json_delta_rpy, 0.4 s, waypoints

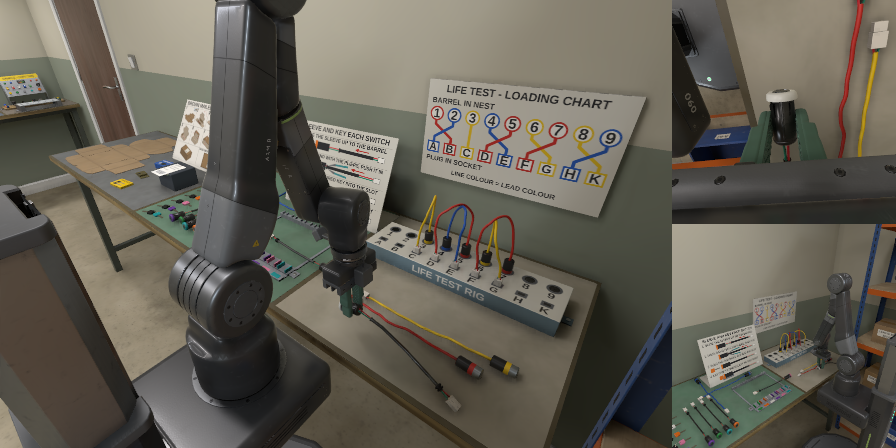R 291 -78 82, -1 -7 -100, 100 -4 -1, 22. Base. Camera -144 -414 605, 65 56 -51, 65 -76 -2

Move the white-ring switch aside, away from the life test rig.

{"arm": {"position": {"x": -0.6, "y": 3.9, "z": -39.5}, "rotation": {"roll": 11.9, "pitch": -0.6, "yaw": 2.6}, "grip": 0.00}}
